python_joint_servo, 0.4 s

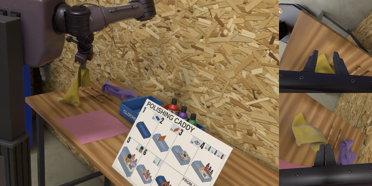R joints 100 37 -116 125 -50 -28 77, 438 -47 206, 41 26 -87, 90 -1 43, 2. L joints 85 48 -111 107 -59 -5 54, 422 164 108, -1 -17 -98, 100 -4 0, 35. Torso joints 877. Base. Camera -1156 -914 846, 87 30 -39, 36 -93 8
right.servo_j([1.753, 0.642, -2.031, 2.185, -0.867, -0.482, 1.348])
right.gripper.move(0.002)
left.servo_j([1.483, 0.842, -1.940, 1.867, -1.023, -0.080, 0.940])
left.gripper.move(0.035)
torso.move(0.877)
base.move(0.000, 0.000, 0.000)

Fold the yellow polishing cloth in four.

right.gripper.move(0.000)
left.servo_j([1.469, 0.740, -1.961, 1.816, -1.023, -0.079, 0.788])
base.move(0.000, 0.000, -0.001)
